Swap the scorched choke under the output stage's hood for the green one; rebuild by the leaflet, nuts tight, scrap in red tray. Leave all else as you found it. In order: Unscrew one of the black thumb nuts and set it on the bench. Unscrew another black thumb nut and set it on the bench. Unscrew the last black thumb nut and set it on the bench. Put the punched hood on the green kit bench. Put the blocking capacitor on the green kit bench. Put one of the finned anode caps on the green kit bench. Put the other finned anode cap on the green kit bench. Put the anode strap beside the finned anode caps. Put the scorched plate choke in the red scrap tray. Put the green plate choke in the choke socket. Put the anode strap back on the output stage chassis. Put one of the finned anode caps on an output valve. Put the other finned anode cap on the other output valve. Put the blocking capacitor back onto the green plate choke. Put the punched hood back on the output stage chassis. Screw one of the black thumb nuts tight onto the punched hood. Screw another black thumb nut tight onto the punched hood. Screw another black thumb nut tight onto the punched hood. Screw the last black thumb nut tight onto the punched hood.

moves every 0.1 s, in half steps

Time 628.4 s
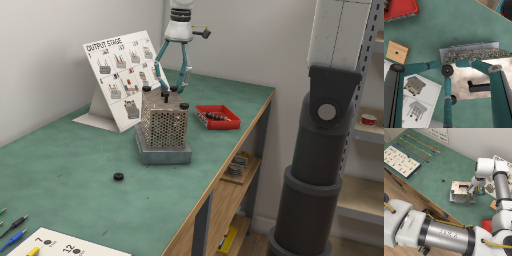C521 R493593585500600500469500405038t500475699i522513699m478512699e577501607

R502496496500360500500t500499500
R500496497500360500500e501492502
R500496497501360502500
R500498497501360502500
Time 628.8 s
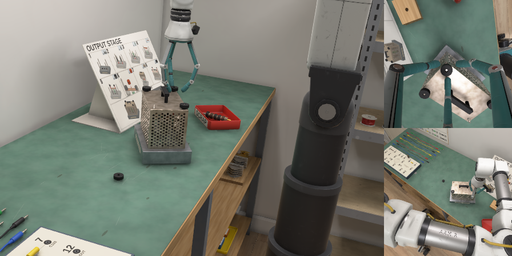C521 R493593585500600500548500412038t500474699i522513699m478512699e577500607

R502498496500360500500
R503498497500360500500
R500496497500362500500
R500496497501362502500
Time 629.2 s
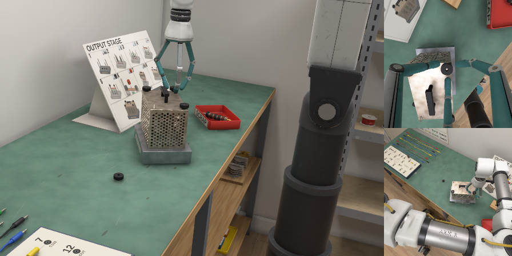C521 R493593585500600500597500475038t500474699i522513699m478512699e577500607

R500496497501360502500e501490502
R502498496500360500500
R503498497500360500500
R503498497500360500500
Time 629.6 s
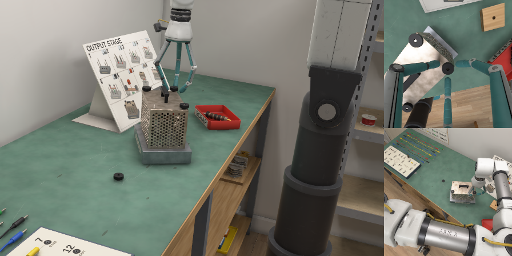C521 R493593585500600500585500553038t500474699i522513699m478512699e576499608

R502496499500360500500
R500496497500360500500
R500498497500360500500
R500498497500360500500
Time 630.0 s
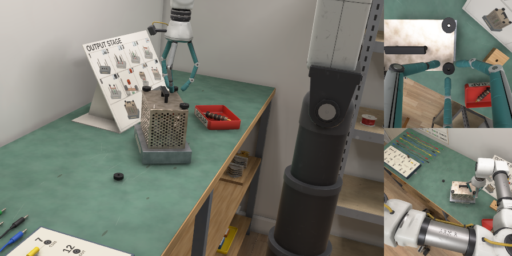C521 R493593585500600500520500598038t500474699i522513699m478512699e576499608

R502498496500360500500e501492502
R502496496500360500500t500502500i498499500m502499500
R502496496500360500500m503499500
R502498496500360500500t500508498i490494497m511494497
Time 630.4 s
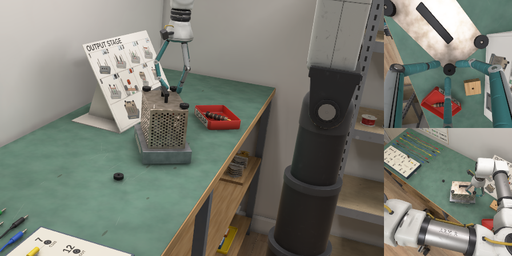C521 R493593585500600500442500581035t500476699i521512699m479512699e576498608

R502498499500360500500t500502500i498499500m502499500
R502498499500368500500t500505499i494496498m506496498
R500496497500404500500t500509497i488492496m512494496
R502496496500448500500t500518494i478487491m522488491
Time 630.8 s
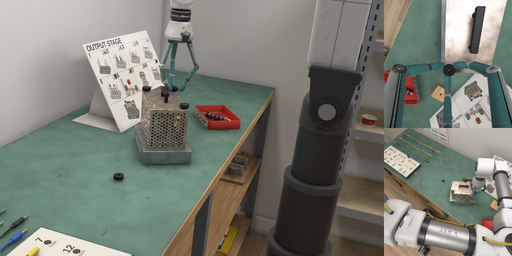C521 R493593585500600500402500520023t500483698i516510698m484507698e576498608

R502496496500480500500t500516495i477486491m523489491
Rt500513496m523490491
Rt500512496
Ri479485491m524491491
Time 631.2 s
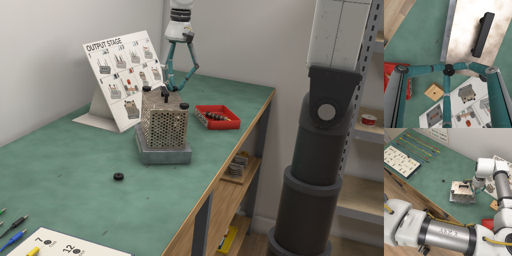C521 R493593585500600500401500511019t500486696i514510698m485506698e576498608

hold
hold
R502496496500546500500
R502496496500590500500
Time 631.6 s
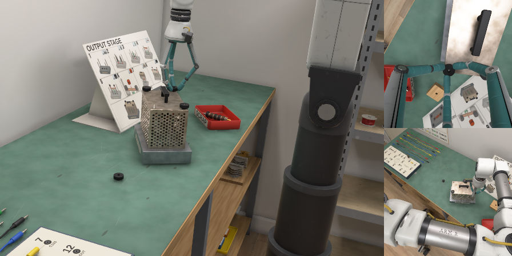C521 R493593585500600500403500523018t500486696i515509698m485507698e576498608

R502496496500626500500e503498500
R501496494500636500500
R501496494502640499500i475488490m521489491
R501496494500640500500
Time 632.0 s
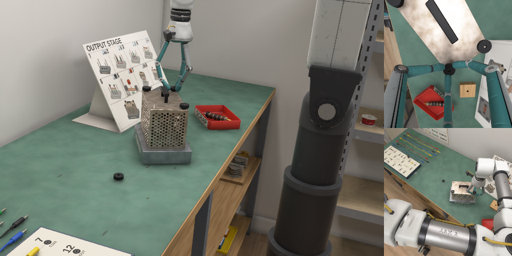C521 R493593585500600500448500585018t500486696i516508698m487508697e576498608

R502496496501640502500i474490490m520488492
R503496497501640502500
R503496497500640500500
R503496497500640500500e503498500
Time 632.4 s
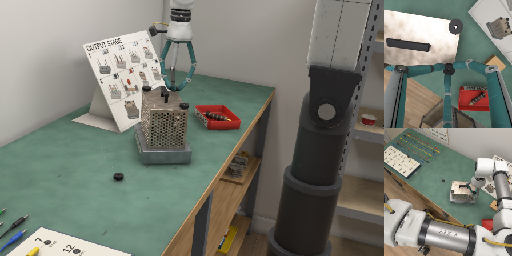C521 R493593585499600500526500597018t500486697i516508698m487506698e577499608

R503498497500640500500
R503498497500640500500
R504498499500640500500
R504496499499640498500
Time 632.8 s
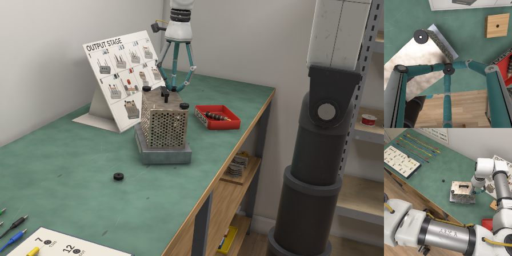C521 R492593585499600500588501547018t500485697i516508698m487506698e577499607

R504496499499640498500i474491490m519490492
R506498498499640498500
R506498498502640499500e503500500
R507498497502640499500
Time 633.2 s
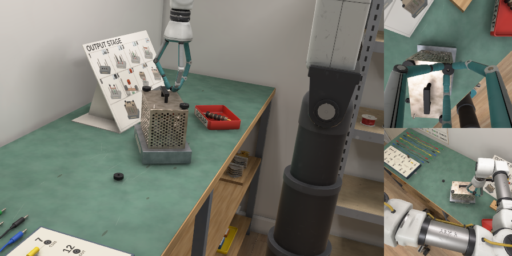C521 R492593585499600500595501468019t500484697i514508698m485504698e577500607

R506496495500640500500
R506498495500640500500i477491491m522493492
R506498495500640500500
R506498495499640498500e500500500
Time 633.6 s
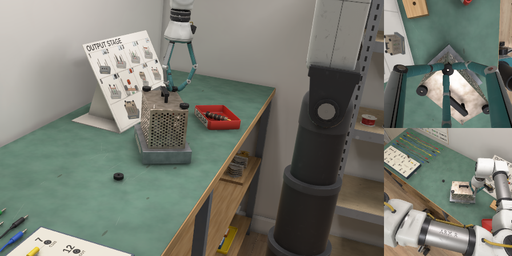C521 R492593585499600500542501409019t500484697i513508698m485504698e577501607

R506496495499640498500
R506496495500640500500i479490491m523494491
R506498495500640500500
R505498493500640500500
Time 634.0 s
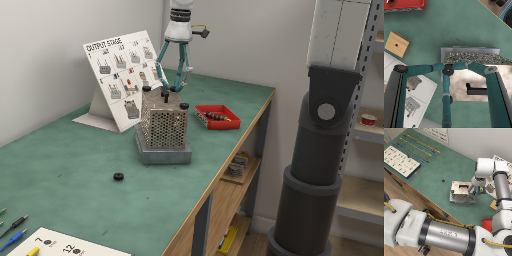C521 R493593585499600500463500407019t500485697i513509698m484505698e577501607

R505498493500640500500
R503498495499634498500t500510497i484491493m519495493
R503496495499596498500t500503499i494497498m506498498
R503496495500554500500t500499500i501500500m499500500
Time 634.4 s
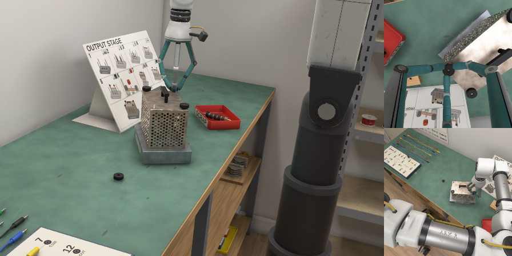C521 R493593585500600500412500452020t500485697i514509698m484506698e577502607

Rt500498500
Rt500498500i501501500m499500500
R502498496t500497500i502501500m499500500
Rt500496500i503502500m498501500
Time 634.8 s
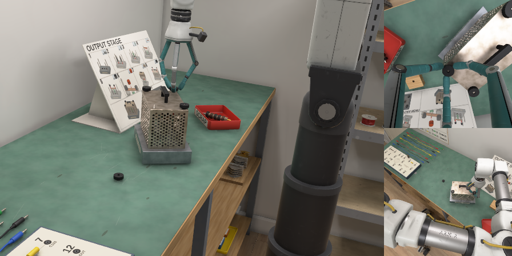C521 R493593585500600500410500457026t500482697i516510698m481507699e577502607

Rt500498500m498501499
hold
R500498497500476500500t500498501i503501500m498503500
R500498497500432500500t500496502i503501501m498504501e501492502
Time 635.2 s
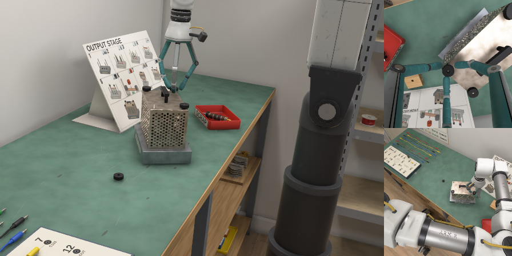C521 R493593585500600500413500451031t500479697i519512698m479509698e577502607

R500498497500392500500t500495502i504501501
R503496497500370500500m499503501
R503496497500362500500t500498501
R503496497500360500500
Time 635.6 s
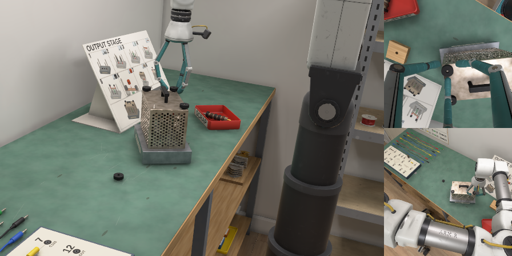C521 R493593585500600500469500405038t500475699i522513699m478512699e577501607

R500498497500360500500
R500498497500360500500
R500498497500360500500e498492501
R502498496500360500500
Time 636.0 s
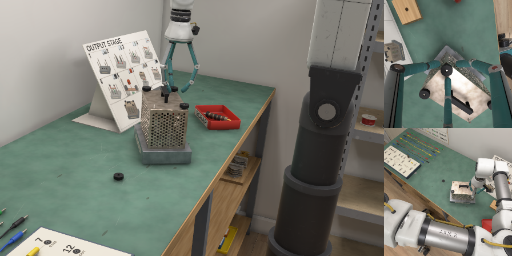C521 R493594585500600500548500412038t500475700i522513699m478513699e577501607

R500496497501360502500
R502496496501360502500
R500496497501360502500
R502496496500362500500
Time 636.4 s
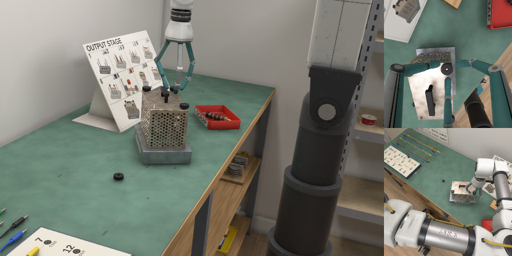C521 R493593585500600500597500475038t500475700i522513699m478513699e577500607

R500498497500362500500
R500498497500360500500e501492502
R500498497500360500500
R502496496500360500500
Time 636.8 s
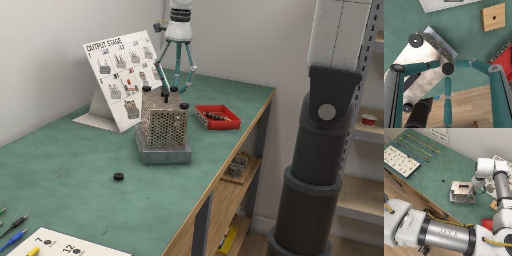C521 R493593585500600500585500553038t500475700i522513699m478513699e576499607

R503498497500360500500
R503498497500360500500
R502498499501360502500
R500496497501360502500
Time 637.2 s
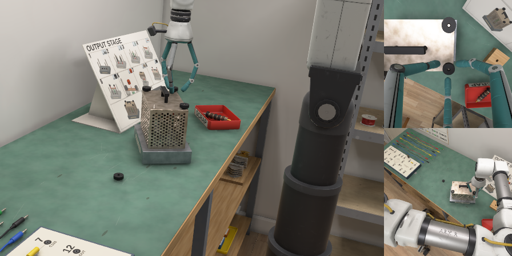C521 R493594585500600500520500598038t500475700i522513699m478513699e576499608

R502496496500360500500
R502496496500360500500e501490502
R502498496500360500500t500501500i499500500m501500500
R500498497500360500500t500507498i493496498m508496498
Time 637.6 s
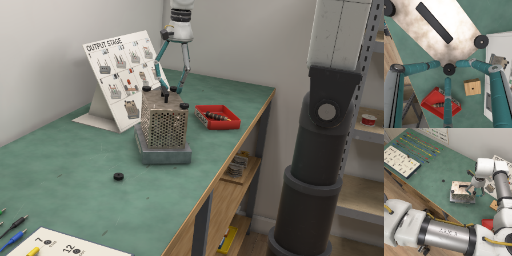C521 R493593585500600500442500581037t500475700i522513699m478513699e576498608

R500498497500360500500t500502500i499499500m502499500
R500496497500360500500t500504499i495497499m505497499
R502496499500384500500t500508498i490494497m510494497
R503498497500426500500t500503501i497499501m503498501
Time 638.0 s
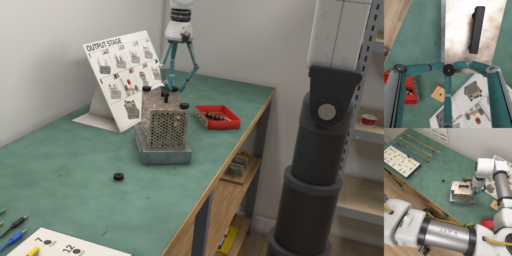C521 R493593585500600500402500520023t500484698i516509698m483508698e576498608

Rt500502501i503502501m498502501
Rt500497501i500499500m501501500
R502498496t500507497i490493496m512495496
Rt500516494i478487492m523487491
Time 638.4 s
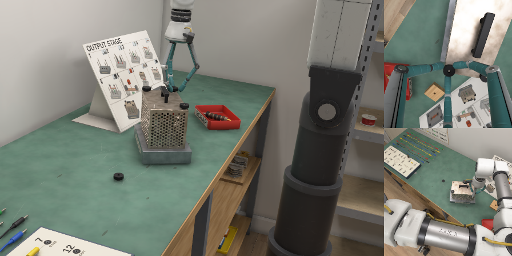C521 R493594585500600500401500512021t500485698i516508698m483509699e576498608

Rt500519493i475485490m527485489
Rt500513496i479490492m522488491
Rt500509497i483493494m518490493
hold
R502494496
Ri483493494
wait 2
R502496496500544500500
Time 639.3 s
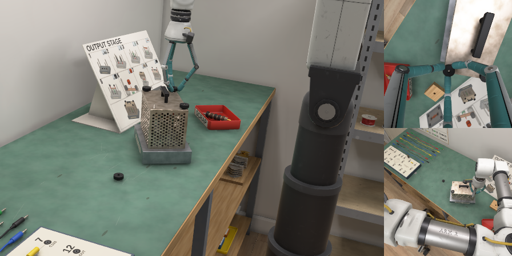C521 R493594585500600500401500512019t500487697i515507698m484509699e576498608

R502496496500590500500
R502496496500626500500
R502496496502636499500t500509498i482494494e504496502
R502496496502638499500
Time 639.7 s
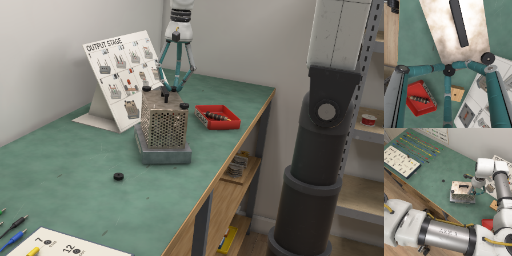C521 R493594585500600500425500566019t500487697i515507698m484508699e576498608

R503496497502640499500t500510497i480494493m519489493
R503496497500640500500t500512496i477492492m522488492
R504496499500640500500t500514495i474491490m524486490
R504496499500640500500i472490489m525486489
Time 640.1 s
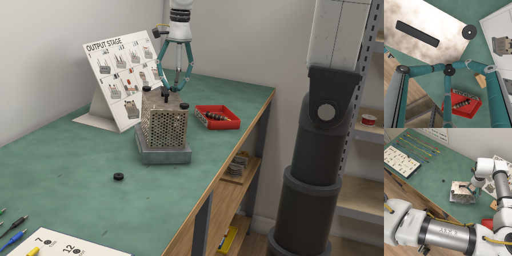C521 R493593584500600500496500600019t500487698i516507699m485507699e576499608

R504496499500640500500m525487490
R504496499502640499500i471492489m524488490
R507496499502640499500e503498500
R507496499502642499500
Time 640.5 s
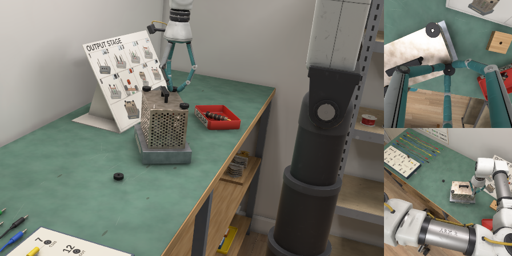C521 R492594585500600500570500572019t500487698i516506699m485507699e576499607

R509496498500642500500
R509496498500640500500
R510496497500640500500t500516494i471493489m524490490
R509496495499640498500
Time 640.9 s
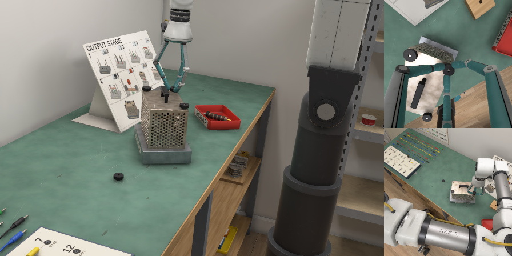C521 R492594585499600500600501498019t500486698i516506699m485506699e577500607

R509496495499640498500
R508496494499640498500e500498500
R508496494500640497500i472494489m526491490
R507496492500640497500
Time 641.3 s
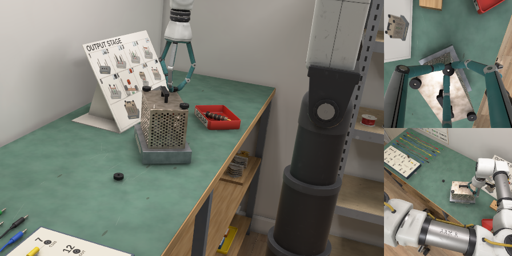C521 R492594585499600500567501426019t500486698i515506698m484505699e577500607

R507496492499640498500
R508496491500640500500t500516494m528492489
R507496492500640500500
R505496491500640500500
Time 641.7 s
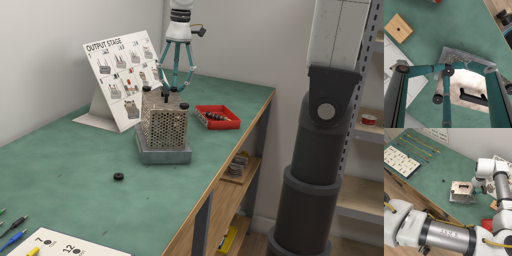C521 R493594586500600500492500400019t500487697i514507698m483506699e577501607

R504496489500640500500
R502496490500640500500t500514495i474491490m529492489e503500500
R502496490500632500500t500511496i480493492m522493492
R501496492500596500500t500503499i493498498m508498498
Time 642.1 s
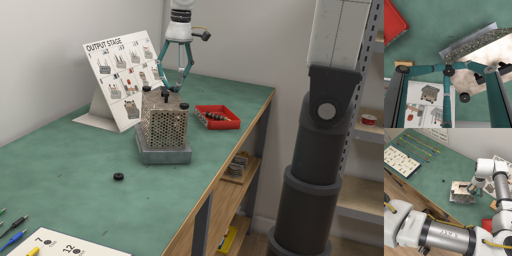C521 R493594585500600501422500437019t500487697i514508698m483506699e577501607

R501496492500552500500t500499500i501500500m499500500
Rt500499500i501501500m499500500
Rt500498500i502501500m499500500
Rt500498500i502502500m499501500
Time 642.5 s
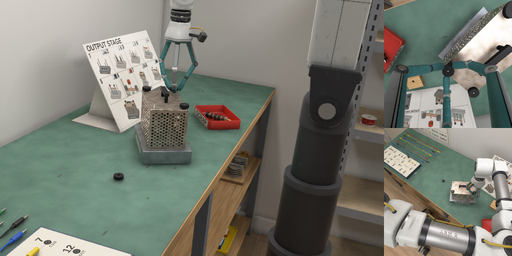C521 R493594585500600501410500456024t500484698i516508698m480507700e577501607

Rt500494500i505503500m497503499
Rt500492501i505503501m497505500
Ri504503501m498505500
R502498499500502500500t500496502i503502501
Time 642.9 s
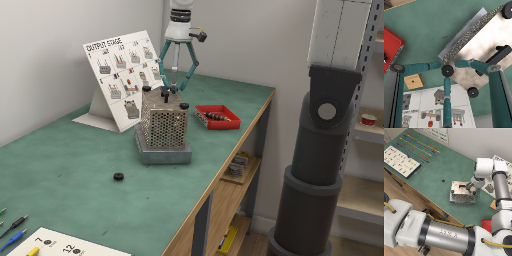C521 R493593585500600500410500456036t500476698i521512699m477512699e577501607

R502496499500476500500t500498501m500501500
R502496499500434500500
R502496499500392500500
R500498497500370500500
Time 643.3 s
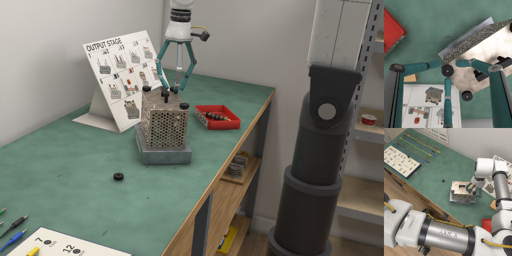C521 R493593585500600500427500432039t500474699i522513700m477513699e577501607

R500498497500362500500
R500498497500360500500
R502498496500360500500e501492502
R503498497500360500500
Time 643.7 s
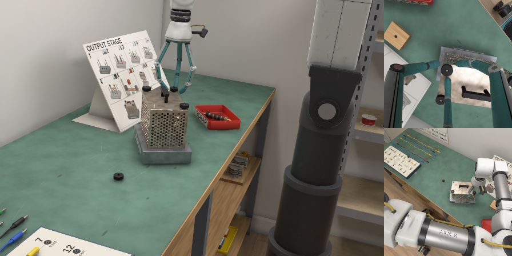C521 R493594585500600500499500400039t500474699i522513700m477513699e577501607

R503496497500360500500
R500496497500360500500
R500498497500360500500
R502498496500360500500
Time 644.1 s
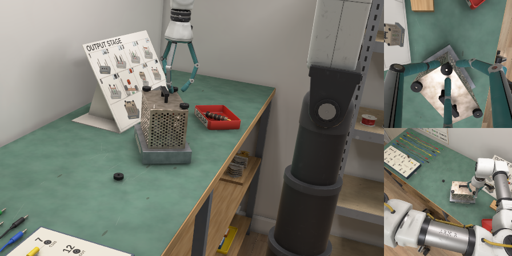C521 R493593585500600500572500431039t500474699i522513700m477513699e577500607

R502498496500360500500
R502496496500360500500e501492502
R500496497501360502500
R500496497501362502500
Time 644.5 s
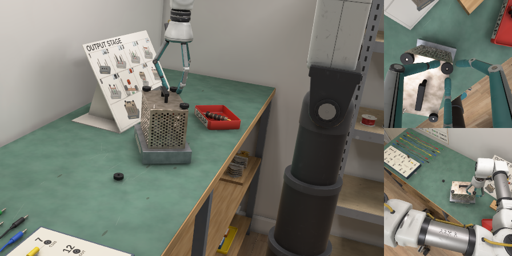C521 R493593585500600500600500505039t500474699i522513700m477513699e576499607

R502498499500362500500
R503498497500360500500
R503498497500360500500
R502498496500360500500
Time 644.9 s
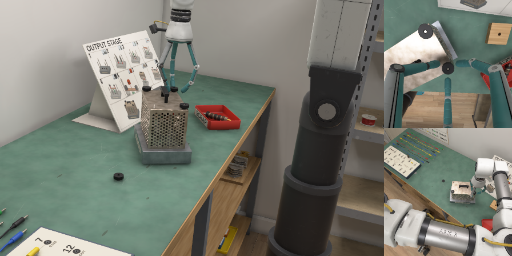C521 R493594585500600500565500576039t500474699i522513700m477513699e576499607

R500496497500360500500e501492502
R500496497500360500500
R500496497500360500500
R502498499500360500500
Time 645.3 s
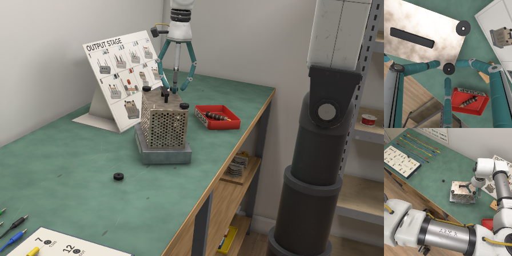C521 R493593585500600500489500599039t500474699i522513700m477513699e576498608

R503498497500360500500i499500500
R503498497500360500500t500507498i490495497m509495497
R500498497500360500500t500502500i498499500m502499500
R500498497500360500500t500504499i495497499m505497499e497496500
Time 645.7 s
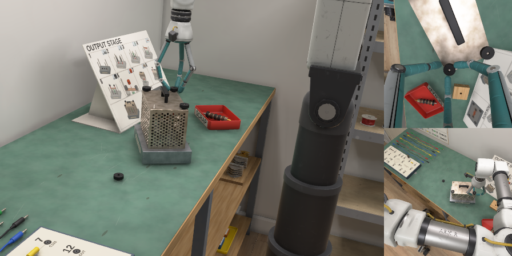C521 R493593585500600500420500560028t500479698i517511698m482510698e576498608

R500498497500384500500t500509498i488492496m511494497
R502496496500426500500t500520493i475485490m525486490
R502496496t500524491i469482485m530483486
Rm530485487
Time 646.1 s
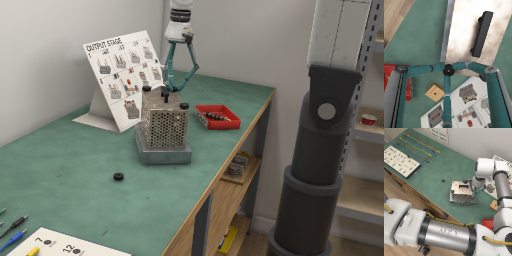C521 R493594585500600500401500513019t500486696i514509698m484507698e576498608

Rt500518493m531485486
hold
hold
R503496497500544500500
R503496497500590500500
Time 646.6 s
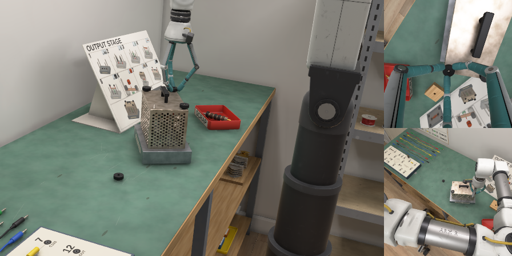C521 R493594585500600500401500517018t500487696i514508698m484507698e576498608

R503496497500626500500
R503496497502638499500
R503496497502640499500t500517494i469486486e500500500
R503496497500640500500
